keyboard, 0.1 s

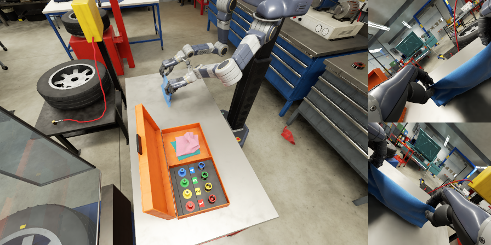R -150 717 1032, -40 91 -14, -85 -42 -31, 0, tips 16 43 122, 24 58 124, 7 56 124, -10 43 56, -22 42 50. L -100 716 837, -41 90 -10, 88 43 21, 0, tips 15 -43 123, 24 -57 125, 6 -57 124, -11 -42 56, -22 -42 51. Base. Camera 817, -1 77 63, 100 1 0

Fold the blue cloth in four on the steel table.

R> d8 f4 w2 L> d8 f5 w3
